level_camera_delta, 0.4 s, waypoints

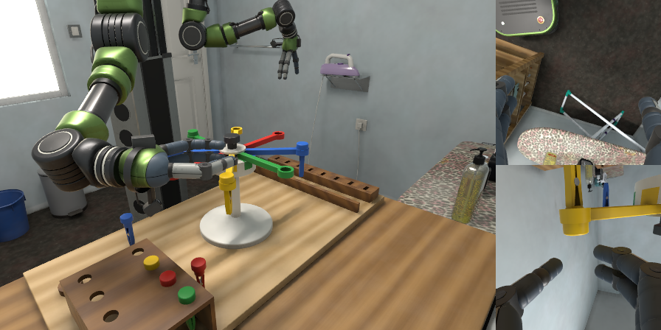R -49 194 473, 91 6 40, -40 4 91, 33, tips 0 -26 146, 12 24 147, -12 25 146. L 169 189 1354, 0 100 0, 51 0 86, 126, tips 0 75 145, 12 -74 147, -12 -74 147. Base. Camera 449, -1 41 91, 100 3 0

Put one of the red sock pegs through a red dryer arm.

R493496492484498509501t500499500i500501500m500499500 L500500500500500500500 B500500500
